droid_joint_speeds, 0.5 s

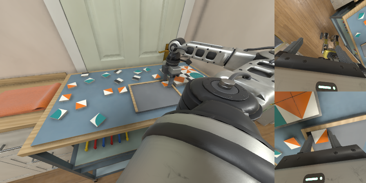R joints 89 118 -87 112 -89 91 -56, 213 -544 42, 1 0 -100, -77 64 -1, 52. L joints -8 146 36 74 144 -115 21, 344 299 418, 0 0 -100, 0 -100 0, 110. Torso joints 386. Base. Head -54 41. Camera 90 -68 368, 44 -61 -65, -81 -59 0

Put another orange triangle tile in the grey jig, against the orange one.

[-0.02, -0.17, 0.22, 0.08, 0.08, 0.17, 0.56, 0.40, 0.00, 0.00, 0.00, 0.00, 0.00, 0.00, 0.00, 0.00, 0.000, 0.000, 0.000, 0.000, 0.00, 0.00]
